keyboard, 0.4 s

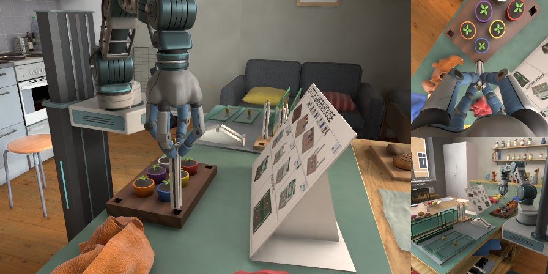R -60 250 614, 0 100 0, 95 0 -30, 12, tips 0 -15 157, 15 0 157, 0 16 157, -16 0 157. Base. Camera 1234, 0 35 94, 100 -1 0

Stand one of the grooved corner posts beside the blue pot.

> a1 f9 w2 x11 index 0 -1 1 ring 0 -1 0
